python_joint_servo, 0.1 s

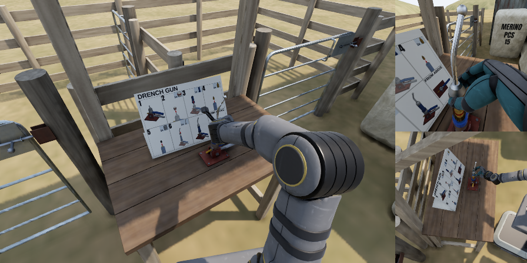R joints 32 19 39 114 76 -30 -8, 599 -18 204, 67 30 -68, 40 -92 -1, 23, tips 11 21 104, 18 56 105, 3 57 105. Torso joints 592. Base. Camera 22 148 710, 72 -11 -68, -15 -99 0
arm.servo_j([0.555, 0.339, 0.675, 1.990, 1.333, -0.528, -0.143])
arm.gripper.move(0.023)
arm.move_thumb(0.011, 0.021, 0.104)
arm.move_index(0.018, 0.056, 0.105)
arm.move_middle(0.003, 0.057, 0.105)
torso.move(0.592)
base.move(0.000, 0.000, 0.000)

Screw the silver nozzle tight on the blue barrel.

arm.servo_j([0.257, 0.557, 0.648, 1.692, 1.681, -1.215, -0.080])
arm.gripper.move(0.008)
arm.move_thumb(0.015, 0.046, 0.096)
arm.move_index(0.017, 0.042, 0.101)
arm.move_middle(0.004, 0.049, 0.102)
